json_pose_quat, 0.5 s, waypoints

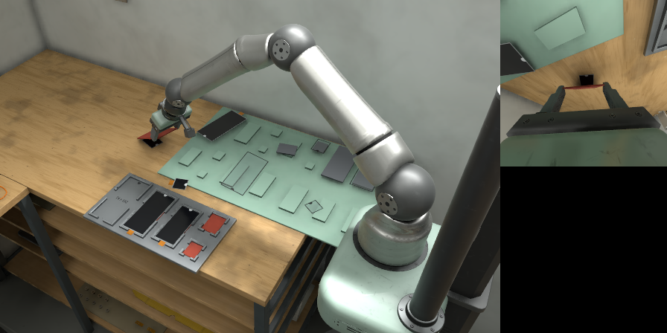R 763 -120 87, 47 -15 -87, 32 95 1, 73. Base. Camera -19 728 990, 36 -63 -69, -87 -49 -1
{"arm": {"position": [0.763, -0.120, 0.087], "rotation": [0.254, 0.155, 0.954, -0.039], "gripper": 0.073}, "base": [0.000, 0.000, 0.000]}

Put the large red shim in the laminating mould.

{"arm": {"position": [0.717, -0.112, 0.096], "rotation": [0.218, 0.168, 0.961, -0.036], "gripper": 0.063}}
